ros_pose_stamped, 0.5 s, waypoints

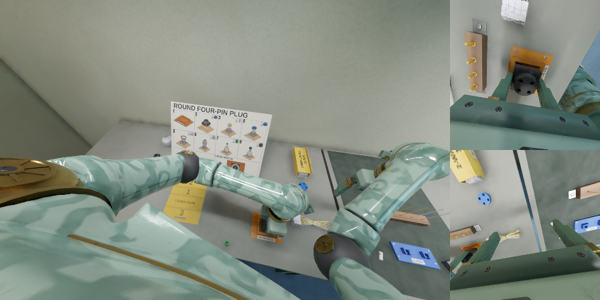R 500 -256 136, 0 0 -100, 25 -97 -1, 110. L 315 -34 46, 0 0 -100, -96 -29 0, 50. Base. Head 28 50. Camera 117 36 621, 56 30 -77, 47 -88 0
right_pose: {position: {x: 0.4999, y: -0.2560, z: 0.1365}, orientation: {x: -0.992, y: -0.125, z: 0.001, w: 0.003}}
right_gripper: {position: 0.1100}
left_pose: {position: {x: 0.3147, y: -0.0341, z: 0.0459}, orientation: {x: 0.805, y: -0.594, z: -0.001, w: 0.002}}
left_gripper: {position: 0.0505}
base: {forward: 0.0000, left: 0.0000, turn_left: 0.000}
head: {pan: 0.494, tilt: 0.879}

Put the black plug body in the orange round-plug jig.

right_pose: {position: {x: 0.5001, y: -0.2557, z: 0.1363}, orientation: {x: -0.992, y: -0.124, z: 0.001, w: 0.002}}
left_pose: {position: {x: 0.3131, y: -0.0343, z: 0.0276}, orientation: {x: 0.807, y: -0.590, z: 0.000, w: 0.002}}
left_gripper: {position: 0.0405}
base: {forward: -0.0001, left: 0.0002, turn_left: 0.000}
